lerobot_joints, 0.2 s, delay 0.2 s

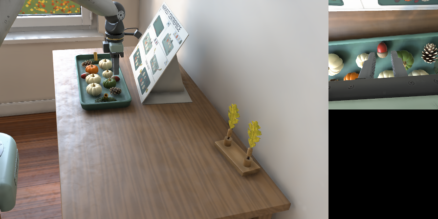R joints 33 45 -25 80 20 58 30, 445 -456 62, 0 0 -100, -100 3 0, 30. Torso joints 390. Camera -767 -252 635, 81 -28 -52, -29 -96 6
{"j1.pos": 33.0, "j2.pos": 45.5, "j3.pos": -24.6, "j4.pos": 80.3, "j5.pos": 20.2, "j6.pos": 58.4, "j7.pos": 29.9, "grip.pos": 27, "t1.pos": 390.3}

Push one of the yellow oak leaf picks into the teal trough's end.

{"j1.pos": 35.1, "j2.pos": 38.3, "j3.pos": -27.3, "j4.pos": 88.2, "j5.pos": 16.8, "j6.pos": 53.3, "j7.pos": 24.2, "grip.pos": 31, "t1.pos": 390.3}
